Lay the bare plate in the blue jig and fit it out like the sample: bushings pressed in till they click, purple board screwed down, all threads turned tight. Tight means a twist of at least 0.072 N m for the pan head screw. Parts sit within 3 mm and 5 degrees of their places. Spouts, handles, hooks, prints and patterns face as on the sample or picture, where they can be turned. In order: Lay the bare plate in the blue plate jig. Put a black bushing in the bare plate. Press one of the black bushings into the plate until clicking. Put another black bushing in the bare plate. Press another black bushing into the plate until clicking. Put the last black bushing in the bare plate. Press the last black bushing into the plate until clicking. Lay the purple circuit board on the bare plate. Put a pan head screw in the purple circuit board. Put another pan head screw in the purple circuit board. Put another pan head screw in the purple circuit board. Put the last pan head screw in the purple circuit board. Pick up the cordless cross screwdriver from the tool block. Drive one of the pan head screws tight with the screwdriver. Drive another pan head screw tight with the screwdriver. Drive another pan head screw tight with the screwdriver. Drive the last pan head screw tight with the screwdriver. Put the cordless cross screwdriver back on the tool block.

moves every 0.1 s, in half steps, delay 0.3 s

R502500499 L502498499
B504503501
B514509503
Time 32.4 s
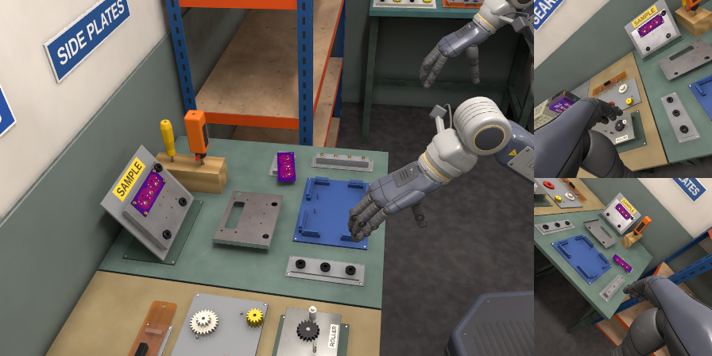C540 R595654519500600500400500495096t515488623i521606624m504606625r487607622l472604602e664665536 L540662406500600500600500505096t515512623i521394624m504394625r487393622l472396602e627658403

B528517506
B538523508
B544527509
R493500494 B544527509
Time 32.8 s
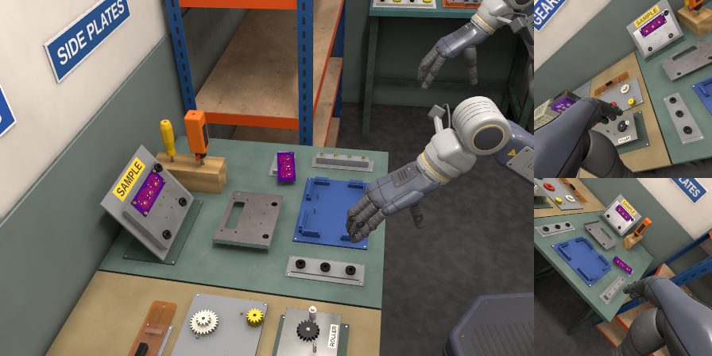C540 R590654515499600499400499495096t515488623i521606624m504606625r487607622l472604602e658665532 L536660402500600499600500506096t515512623i521394624m504394625r487393622l472396602e621658398

B538523508
B527517505
B513509503
hold
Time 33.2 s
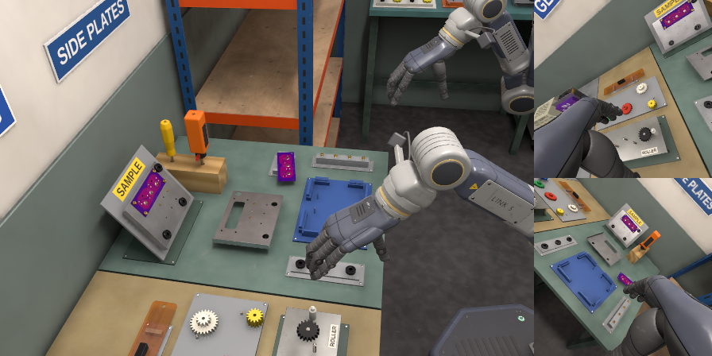C540 R568655498501600500400501492096t515488623i521606624m504606625r487607622l472604602e637665519 L516663383501600500600499508096t515512623i521394624m504394625r487393622l472396602e605658384

hold
hold
hold
hold
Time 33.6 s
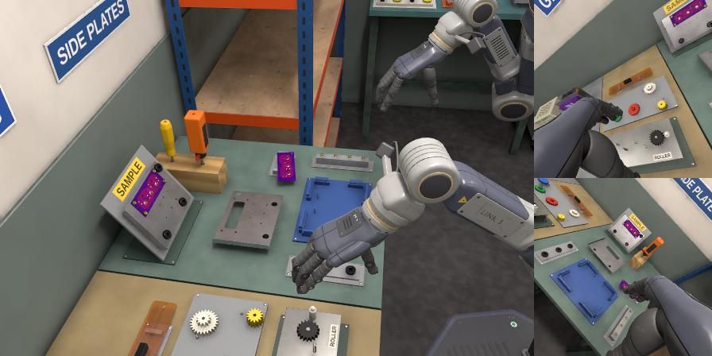C540 R567654496500600500400500491096t515488623i521606624m504606625r487607622l472604602e634665516 L516661381500600500600500509096t515512623i521394624m504394625r487393622l472396602e602658382

hold
hold
hold
hold
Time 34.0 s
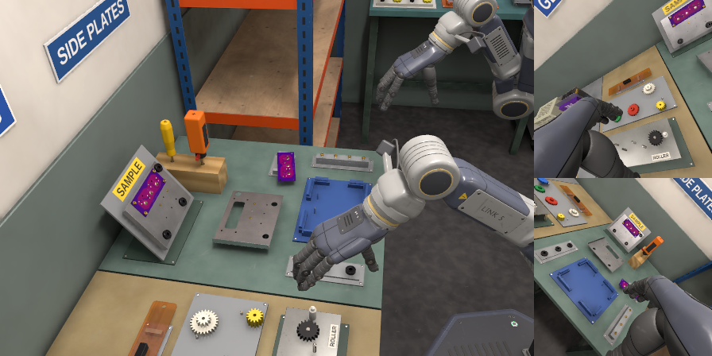C540 R566655496500600500400500491096t515488623i521606624m504606625r487607622l472604602e634665517 L515662381500600500600500509096t515512623i521394624m504394625r487393622l472396602e602658382

hold
R500504500e499504503 L500504500
R500516500e499516503 L499516498e498516501
R502532499e498532501 L502530499e498532501
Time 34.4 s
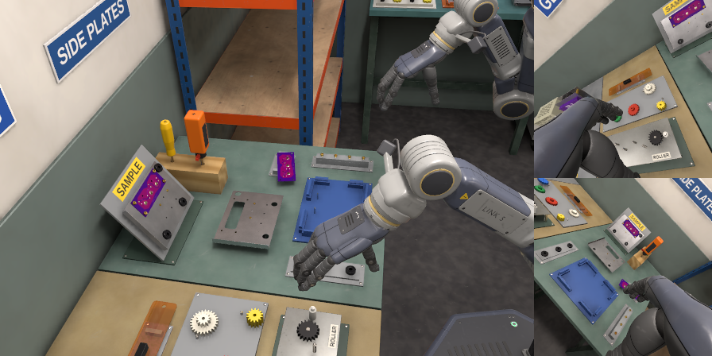C540 R566654496500600500400500491096t515488623i521606624m504606625r487607622l472604602e634665517 L515661381500600500600500509096t515512623i521394624m504394625r487393622l472396602e602658382

R504544499e504544492 L504544499e502542499
R504552499e512550474 L502552499e506546500
R504546499e507546485 L502546499e502542499
R502542499e501542497 L502540499e500540500
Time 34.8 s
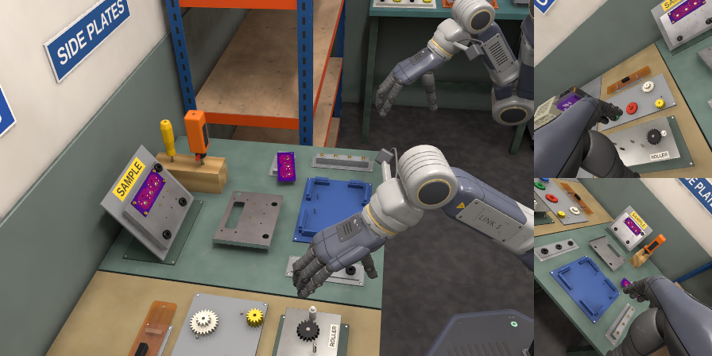C540 R566661496500600500400500491096t515488623i521606624m504606625r487607622l472604602e635671515 L515668381500600500600500509096t515512623i521394624m504394625r487393622l472396602e602664382

R502540499e500540500 L502538499e498540501
R503540501e499540503 L503538501e498540501
R503538501e498540505 L503538501e498540501
R502536499e495538510 L502536499e497538499
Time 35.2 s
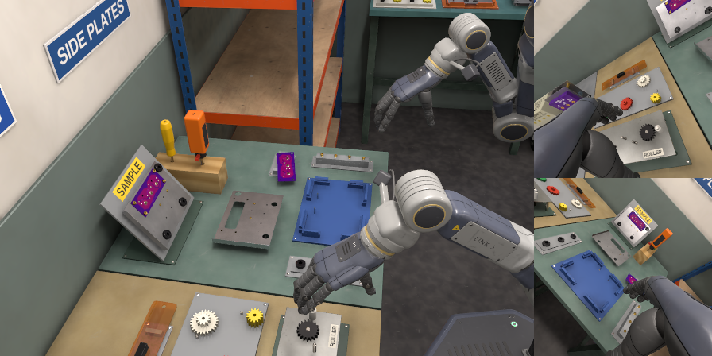C540 R566671496500600500400500491096t515488623i521606624m504606625r487607622l472604602e636681512 L515678381500600500600500509096t515512623i521394624m504394625r487393622l472396602e603673382

R504528499e485530529 L502526499e493534498
Re487516528 L502510499e491520499
hold
hold
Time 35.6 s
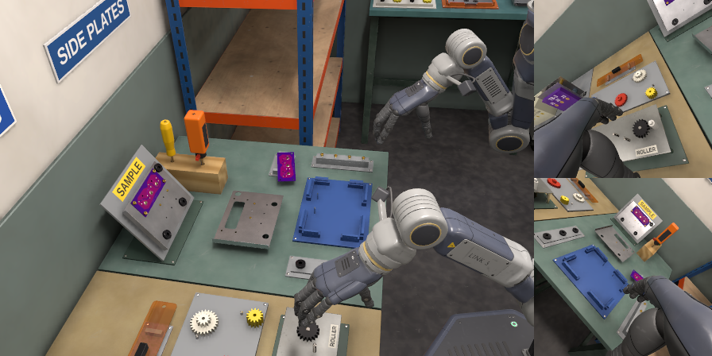C540 R566679496500600500400500491096t515488623i521606624m504606625r487607622l472604602e635689515 L515686381500600500600500509096t515512623i521394624m504394625r487393622l472396602e602682382

hold
hold
R490502495 L506498498500504500500
R478504491500502500500 L510492498500508500500
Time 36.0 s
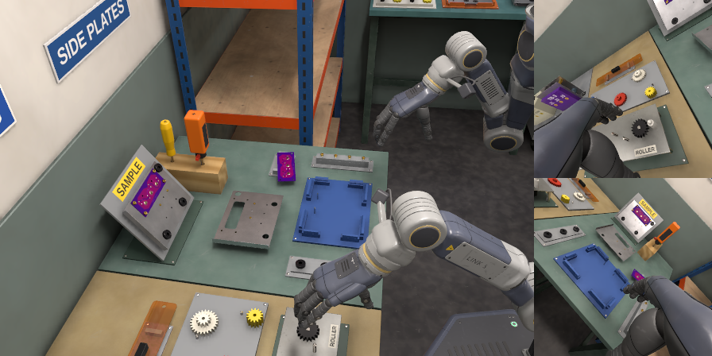C540 R566679496500600500400500491096t515488623i521606624m504606625r487607622l472604602e634690517 L515686381500600500600500509096t515512623i521394624m504394625r487393622l472396602e602683382

R460508485500504500500 L518484496500514500500
R441512479501506502500 L523476494500520500500
R421514471499508503500 L531468491500528500500
R411516466499510503500 L535462491500532500500
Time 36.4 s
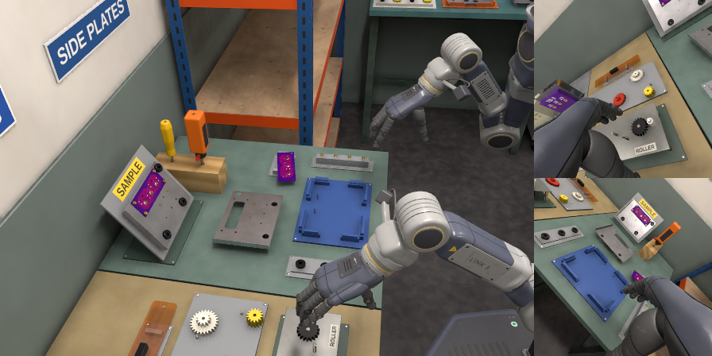C540 R561680494500600500400500493096t515488623i521606624m504606625r487607622l472604602e630688520 L517684381500600500600500503096t515512623i521394624m504394625r487393622l472396602e602683381

R406518464499510503500e422472520 L537462491500534500500
R404518465499508503500e422470514 L539462490500534500500
R404516465499508503500e424470502 L539460490502534499500
R404516465499510503500e426470491 L539460490502534499500
